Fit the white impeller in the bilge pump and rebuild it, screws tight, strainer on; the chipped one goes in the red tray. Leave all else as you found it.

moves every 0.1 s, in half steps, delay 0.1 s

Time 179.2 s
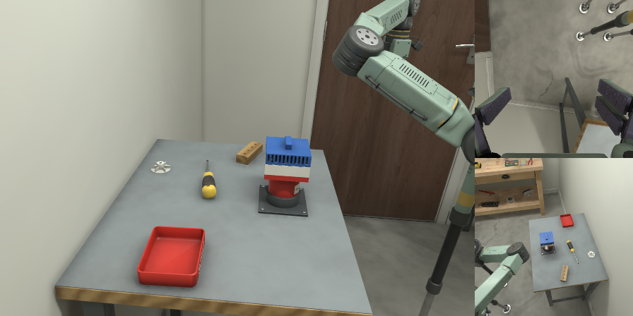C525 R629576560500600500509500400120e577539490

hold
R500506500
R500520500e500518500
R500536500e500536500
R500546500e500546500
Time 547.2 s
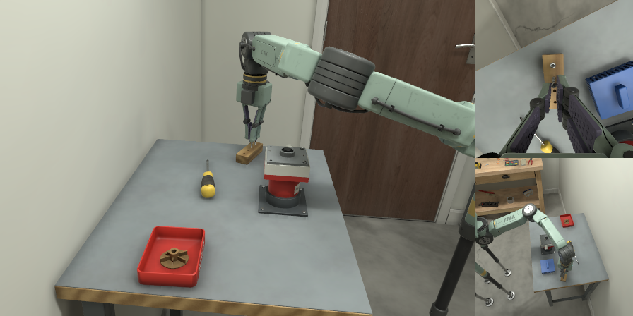C525 R516600506500600500587500451008e550540421

R502436472498452500500e508482480
R505448452500416500500e509482458
R503462440500398500500e507490446
R505464438500392500500e511486444
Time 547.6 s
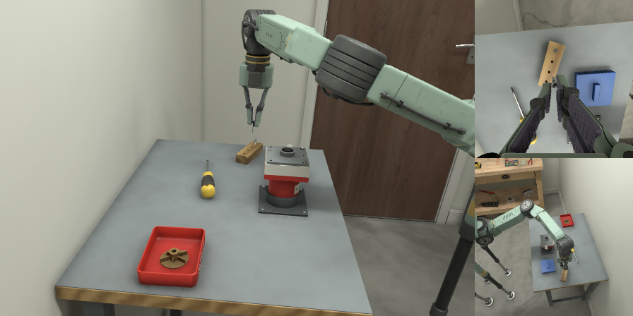C525 R517586497500600500600500502008e552534414

R505468438500390500500e511494444
R505466438500390500500e515488448
R507468440500392498500e515490450
R507466440500390498500e519488450
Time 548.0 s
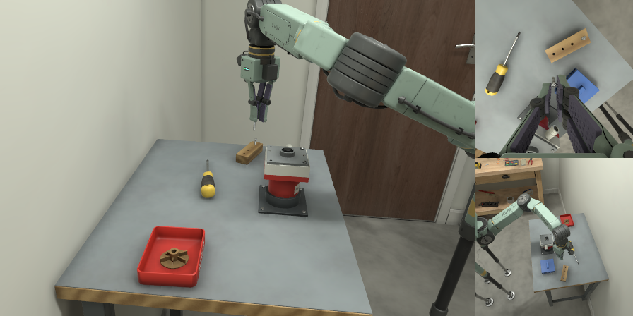C525 R518579484500600501568500574008e555532402

R505468438498390500500e521484452
R505468440498392500500e521488454
R507470438500390500500e527482452
R507476434500388498500e525494450
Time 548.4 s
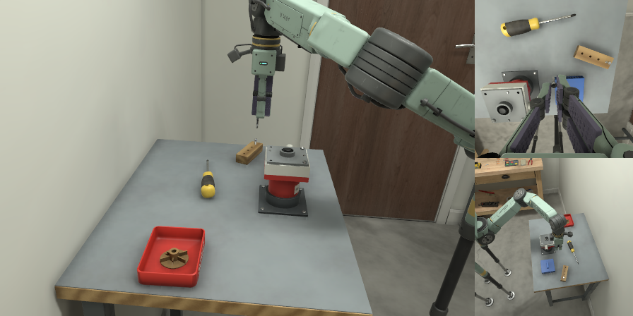C525 R520573472499600500503500600008e559530394

R505484434500392498500e527494450
R505492432500390500500e527500446
R505496432498390500500e529500448
R507498432500392498500e533496450
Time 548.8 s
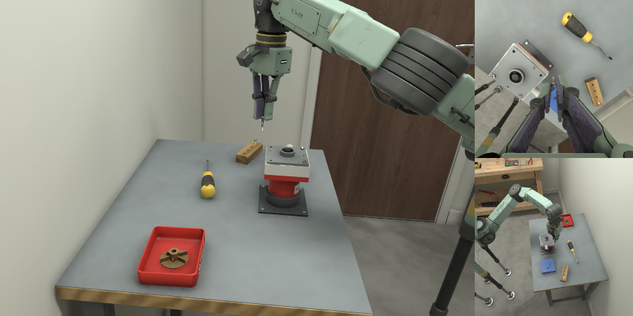C525 R521569458499600500429499570008e565528383

R507498432500394498500e533502450
R505498432500394500500e537494455
R505506436498400500500e543484461
R505514446498414500500e540480469
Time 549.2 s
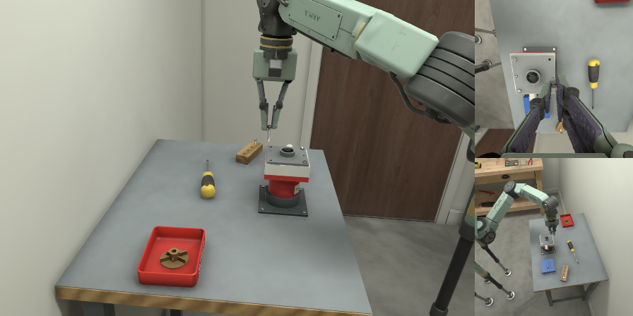C525 R522570441500600500400500491008e575527370

R504526466500446500500
R502532486500478500500
R500524498500496498500
hold
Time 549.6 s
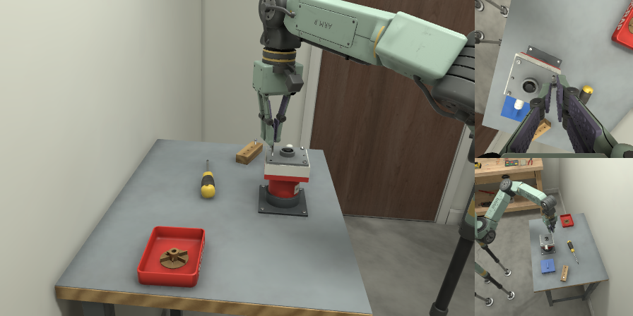C525 R523575437500600500406500467008e578526366

hold
hold
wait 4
R498502502
R498504502
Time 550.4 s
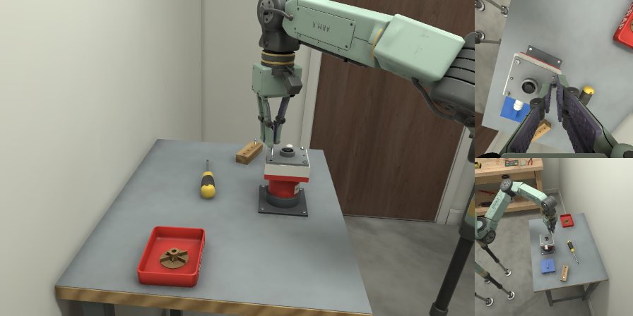C525 R523575437500600500406500467008e578527366

R498506500
R500508500
R500510500
R500510500
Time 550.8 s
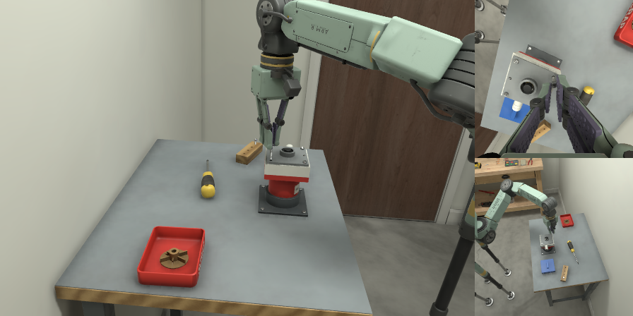C525 R522577437500600500406500467008e577527366

R500510500
R500510500
R500512500
R500512500
